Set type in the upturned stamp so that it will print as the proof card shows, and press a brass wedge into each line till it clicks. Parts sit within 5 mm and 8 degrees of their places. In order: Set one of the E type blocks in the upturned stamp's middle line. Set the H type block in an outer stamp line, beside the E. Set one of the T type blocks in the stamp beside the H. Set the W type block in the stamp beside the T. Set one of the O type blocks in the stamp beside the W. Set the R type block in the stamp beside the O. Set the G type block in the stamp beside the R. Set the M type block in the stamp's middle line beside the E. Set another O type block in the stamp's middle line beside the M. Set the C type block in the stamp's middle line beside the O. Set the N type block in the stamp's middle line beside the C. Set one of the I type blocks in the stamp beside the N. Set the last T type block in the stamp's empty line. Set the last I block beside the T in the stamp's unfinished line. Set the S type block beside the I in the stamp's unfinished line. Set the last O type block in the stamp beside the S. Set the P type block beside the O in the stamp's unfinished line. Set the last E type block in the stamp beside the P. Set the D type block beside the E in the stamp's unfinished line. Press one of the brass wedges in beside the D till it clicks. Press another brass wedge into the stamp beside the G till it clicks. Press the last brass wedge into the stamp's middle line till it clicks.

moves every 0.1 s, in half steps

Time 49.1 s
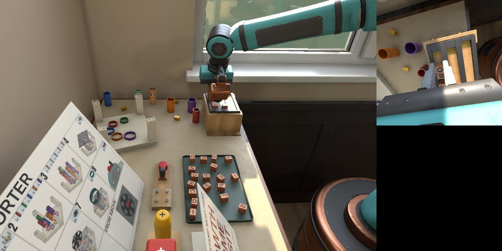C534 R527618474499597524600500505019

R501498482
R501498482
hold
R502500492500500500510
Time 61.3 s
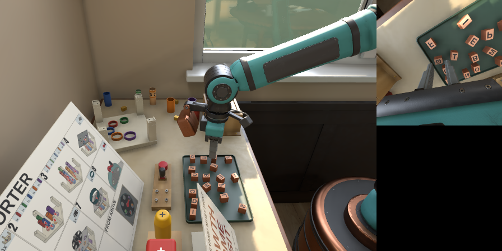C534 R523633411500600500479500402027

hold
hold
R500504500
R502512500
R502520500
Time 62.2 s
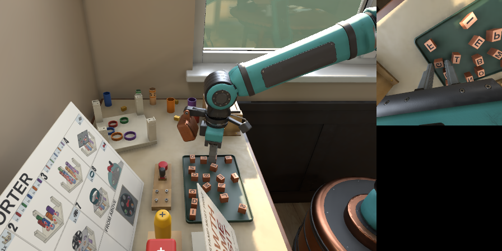C534 R523637411500600500479500402027

R502504500500500500473
hold
hold
hold
R500494500
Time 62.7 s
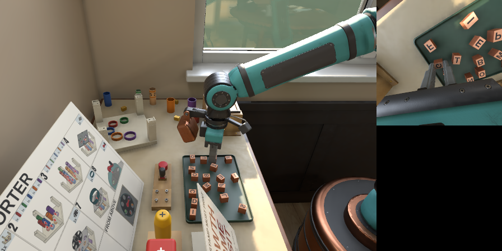C534 R523638411500600500479500402019

R500474500
R501450504500504500500
R504428530500516500500
R505416560500534500500
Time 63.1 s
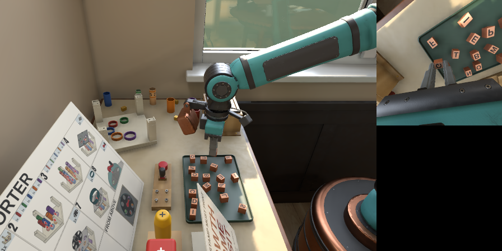C534 R523630413500600500474500403019

R507414595500552500500
R506418619500566500500
R508422632500572500500
R509426637502576499500
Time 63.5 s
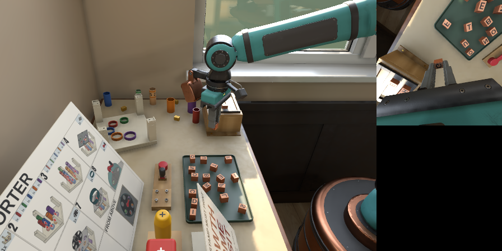C534 R523618429500600499446499416019

R511436643502578499500
R512450648502580499500
R510468653501584499500
R511484653503584500500
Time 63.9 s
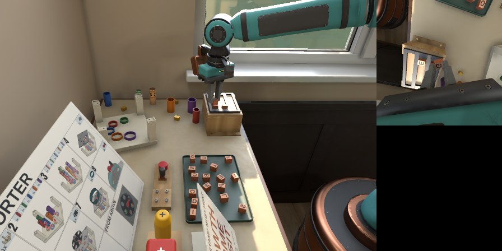C534 R525609456500600499411499454019

R508496642503578499500
R509504624503568499500
R507514592502552501500
R505522562502536500500
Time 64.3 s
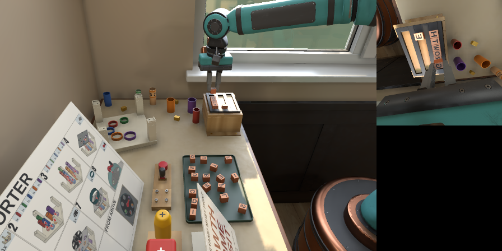C534 R526610476500600499401500490019

R504520533
hold
hold
hold
R502504498
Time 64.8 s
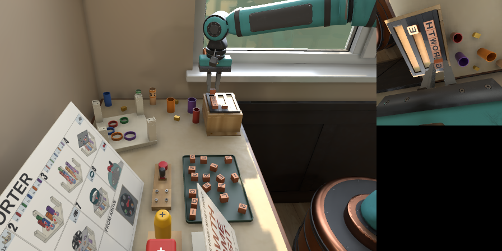C534 R526613479500600500400500495019

R502510496502500500500
R502516496
R502518498
R502516498
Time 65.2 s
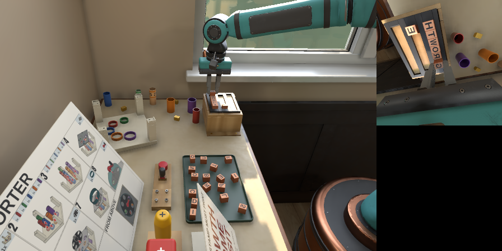C534 R526615478500600501400500495019

R502514498
R504508498
R504506498
R504504498
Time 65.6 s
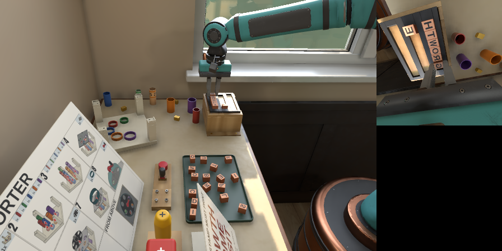C534 R527617478500600501400500495019

R502504496
hold
R502500496500500498510
R502498498500500500505
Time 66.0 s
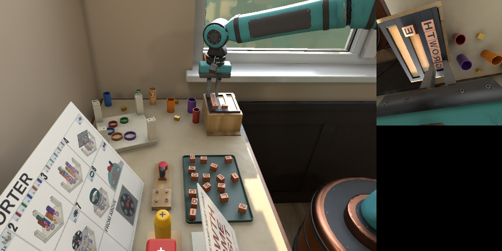C534 R527618478500600501400500495019

hold
R502498498500500500500
R502494498
R500474498
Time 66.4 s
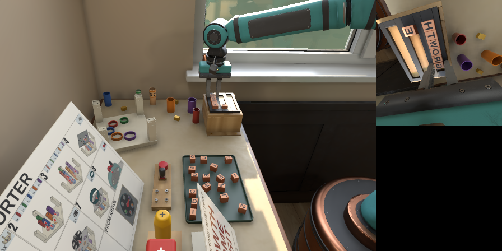C534 R527618478500600501400500495024

R500452492
R498444456500492500500
R494452414500484500500
R489476373500476500500
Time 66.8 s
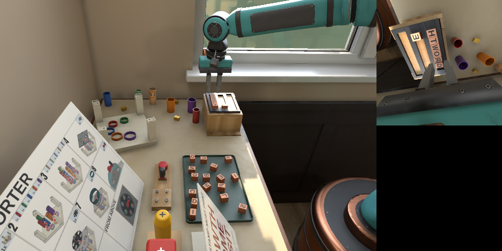C534 R526611473500600501400500492024

R486500354500474500503
R486516345500472500500
R486520344498470500500
R488524343498470500500
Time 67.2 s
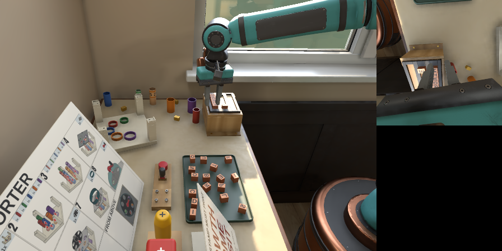C534 R523612448500600501403501476027

R486530344498470501500
R487536344498472501500
R487536346497472501500
R487536345498472499500
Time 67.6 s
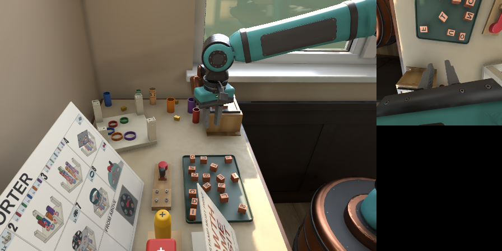C534 R521618423500600501408500460027

R486538346498472499500
R486538345498472499500
R488538348499472502500
R488536361499474502500
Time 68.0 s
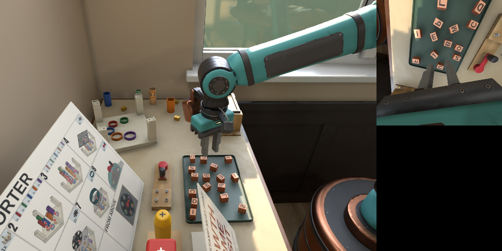C534 R518624398501600501416501446027

R489536379499476502500
R491538411497482501500
R496536442
R499526472
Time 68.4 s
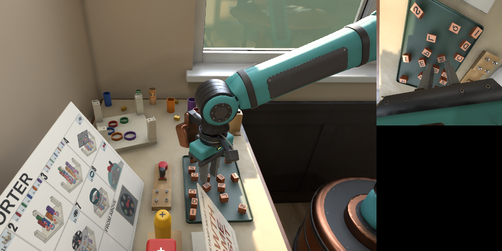C534 R517630382500600501422501437027

R502514488
hold
hold
hold
R500506500500498500500
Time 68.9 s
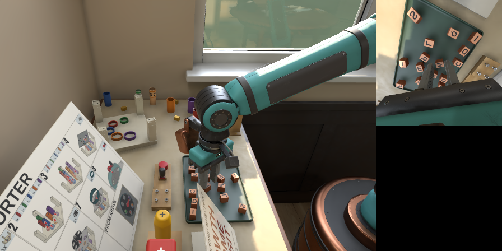C534 R517633379500600500423500437027

R500512500
R500520500
R502522501
R502518501
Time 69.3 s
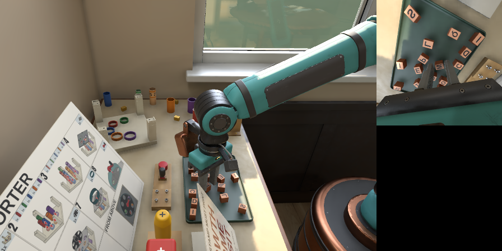C534 R517636379500600500423500436027

R502512501
R502506501
R502502501500500500473
hold
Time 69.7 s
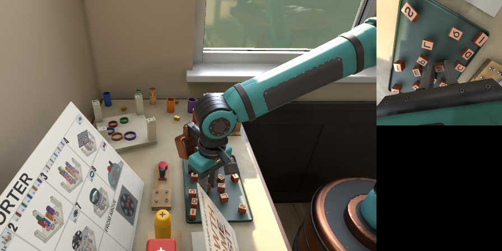C534 R517638380500600500423500436023

hold
hold
R503494500
R503472500
R503446505500494500500
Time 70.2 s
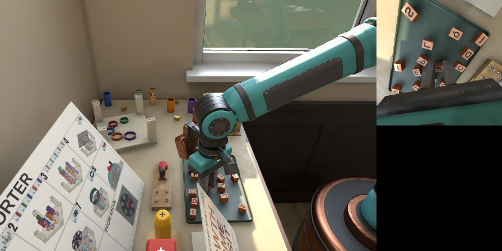C534 R517637379500600500423500436019

R509430536499470502500
R517432572500440500500
R526442608500412500500
R529450627500392500500
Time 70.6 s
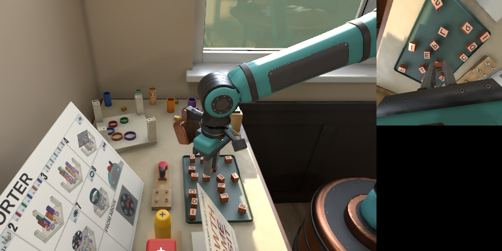C534 R518628386500600500437500422019

R532456638500384500500
R534458639500382500500
R533458638500384500500
R533458637502384500500
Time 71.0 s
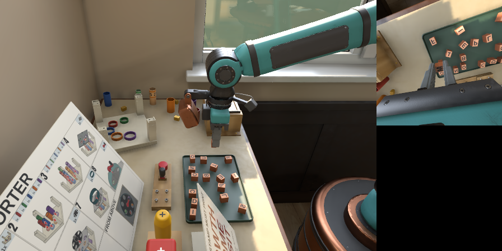C534 R524620411500600499506499400019

R532460636502384500500
R533460637502382500500
R533462637500382500500
R533462636500384500500
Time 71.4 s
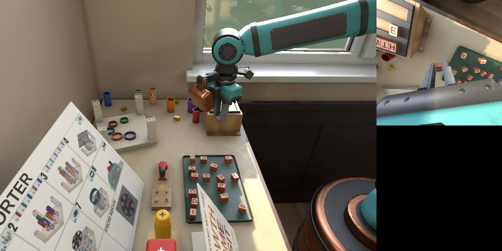C534 R529613434500600500566500425019

R533466634500386500500
R532478629503390500500
R528492618503398501500
R522510592502420499500
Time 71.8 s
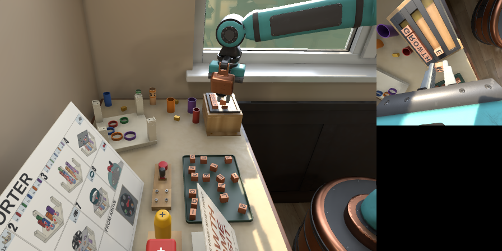C534 R534610455500600499598500479019

R516520564502444500500
R509518533502470500500
R504508514502486500500
hold
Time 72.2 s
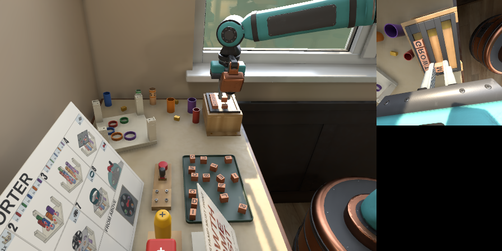C534 R536613464500600500600500504019

hold
R502498498
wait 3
R502498496
hold
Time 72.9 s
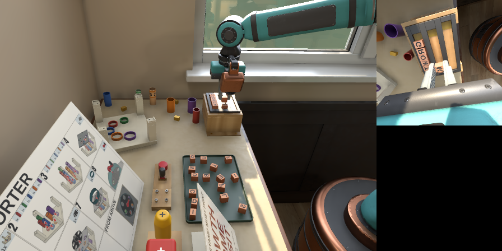C534 R536613464500600500600500504019

hold
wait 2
R502502496
R502508496
R502516496
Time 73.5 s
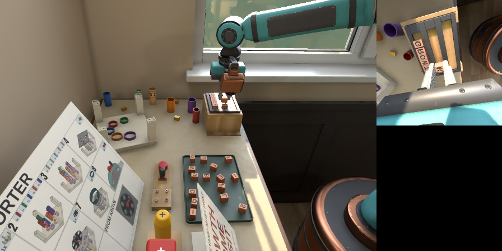C534 R536613464500600500600500504019

R500520498
R500518498
R502514498
R504508498
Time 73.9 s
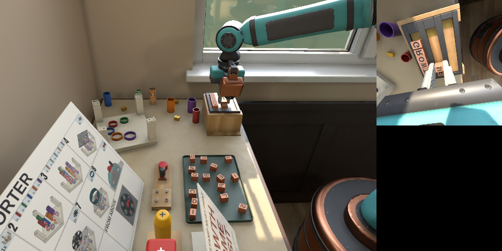C534 R535617463500600500600500504019

R504504498
R504504496
R502504496
hold
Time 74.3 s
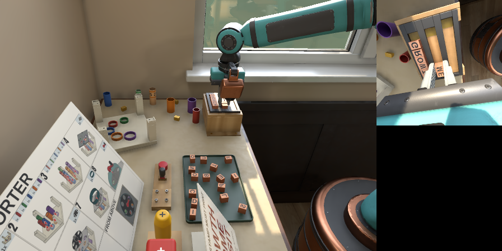C534 R536618463500600500600500504019

R502500496502500500510
R502498496502500500505
R502494498
R502474498
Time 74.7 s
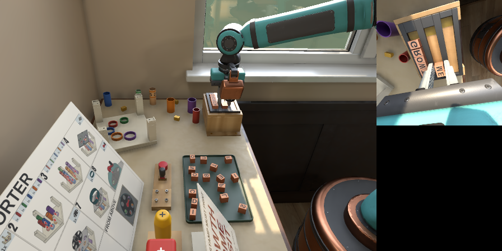C534 R536618463500600501600500504024

R498454492500504500500
R480444459500530500500
R459454422500562500503
R438486388500592500500
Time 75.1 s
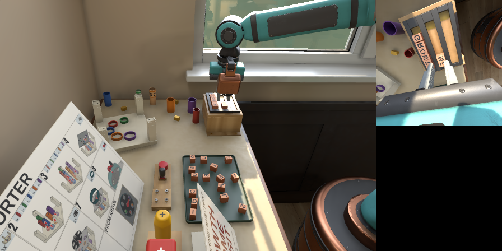C534 R533611458500600501600500491024

R427518370498606502500
R425542364499612502500
R424552362499612503500
R426558365498610501500
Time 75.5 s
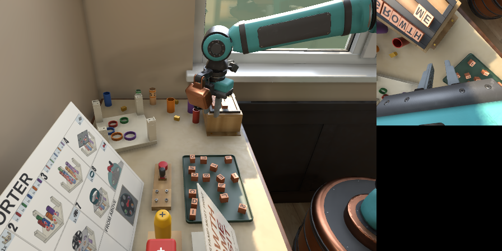C534 R521616437500600501576500435027

R428562367498608501500
R433562378499600502500
R443558393499588502500
R459552422499564502500
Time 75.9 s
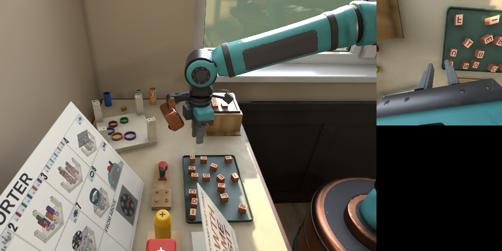C534 R509626416501600501527500404027

R475546449499540502500
R488532475498520502500
hold
hold
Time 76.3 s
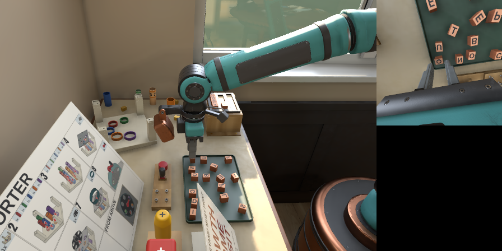C534 R506632410500600500509500400027

hold
R500498500500500500500
hold
R500502500
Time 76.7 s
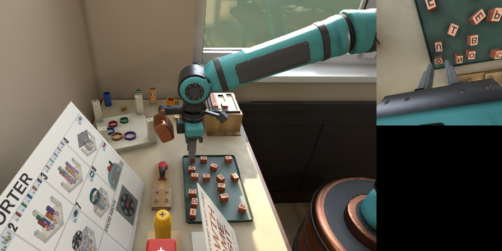C534 R506633410500600500509500400027

R502508500
R502516500
R502522500
R502520500
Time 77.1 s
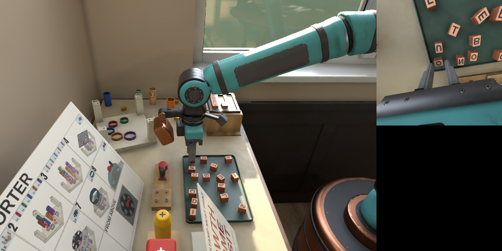C534 R506636410500600500509500400027

R502516500
R502510500
hold
R502502498500500500473
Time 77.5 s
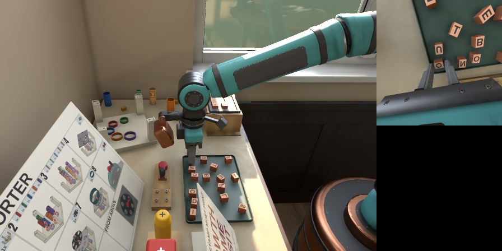C534 R506638410500600500509500400027

hold
hold
hold
R502482500
R502456500
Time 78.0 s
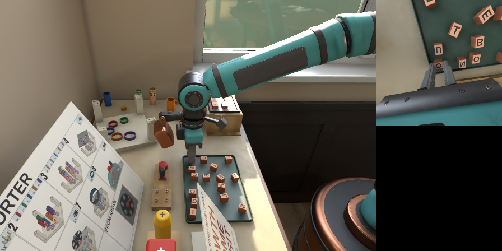C534 R506638410500600500509500400019

R510430519500514500500
R527416551500540500500
R547414588500570500500
R562416615500592500500
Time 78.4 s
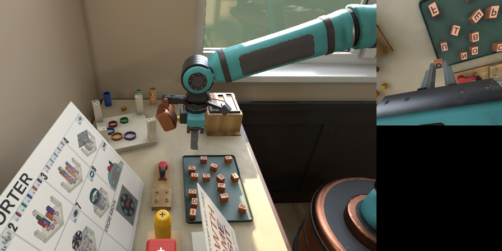C534 R509626416500600499491499400019

R570420630502606500500
R573422637502612500500
R576432642502614499500
R579446646502618499500
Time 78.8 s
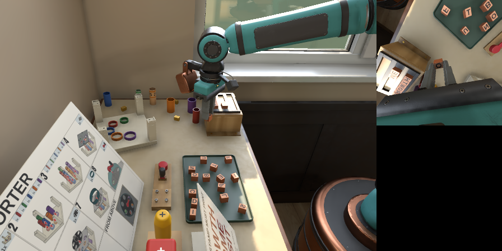C534 R520613438499600499435499424019

R578466644502616499500
R573484637501610498500
R561502614501592498500
R545516584503568499500
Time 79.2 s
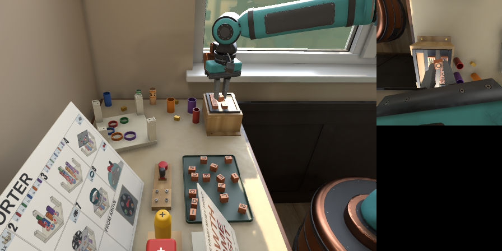C534 R532609461499600499403499477019

R529522550502542499500
R515518524
R507508509
hold
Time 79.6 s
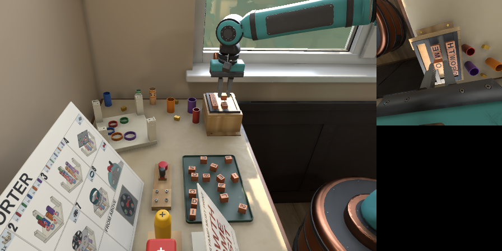C534 R535613467500600500400500495019

hold
hold
R502504498
R500510498
R500516498
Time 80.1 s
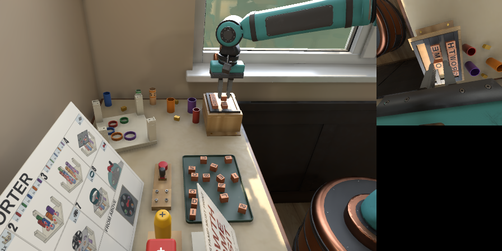C534 R535614467500600500400500495019

R500520498
R502518498502500500500
R502514498
R504508498
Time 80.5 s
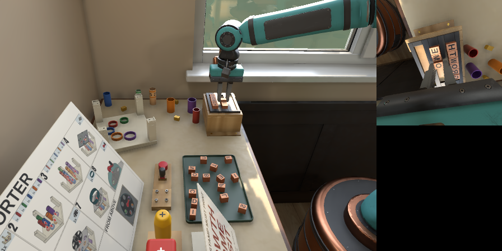C534 R535617467500600501400500495019

R504504498
R504504496
R502502496
R502502496
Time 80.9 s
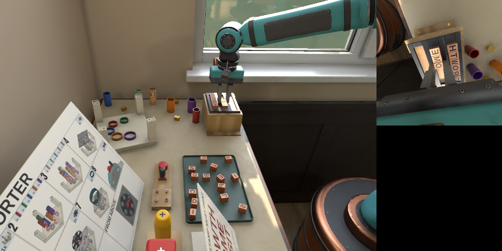C534 R536618467500600501400500495019

R502500496500500500510
R502500498500500500505
R502494498
R502474498
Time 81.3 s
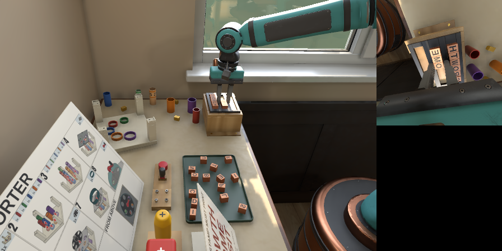C534 R536618467500600501400500495024

R498452492
R488444457500502500500
R476454419
R464482380500504500500
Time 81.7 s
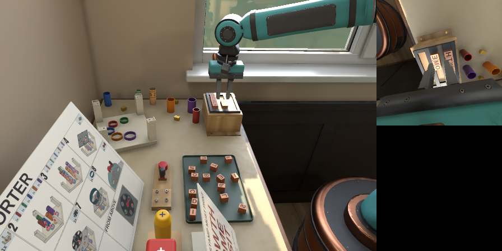C534 R533611459500600501400500496024

R458508360500504500503
R454524352
R453528350498504500500
R454528351
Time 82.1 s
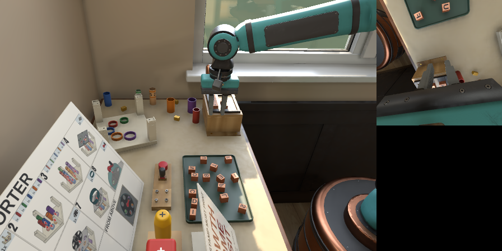C534 R525614436500600501400500498027

R453526349498504500500
R455526349
R454526349498504502500
R453528350
